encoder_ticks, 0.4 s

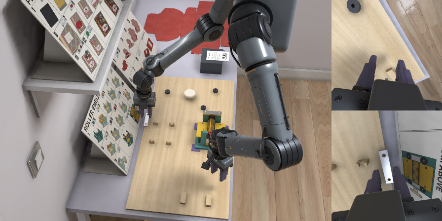R joints 19 1 -31 50 -25 -63 -39, 443 -85 49, -1 0 -100, 100 2 -1, 26. L joints -31 45 -39 109 -14 -56 -67, 95 245 88, 0 1 -100, -71 71 1, 40. Torso joints 786. Base. Camera 108 1310 1498, 12 -70 -71, -99 -14 -3
2264,2062,1693,2612,1760,1326,1608,26,1690,2561,1603,3292,1887,1406,1287,40,786,0,0,2048

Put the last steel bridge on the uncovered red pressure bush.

2290,2047,1662,2521,1801,1398,1588,26,1690,2561,1603,3292,1887,1406,1287,40,786,0,0,2048
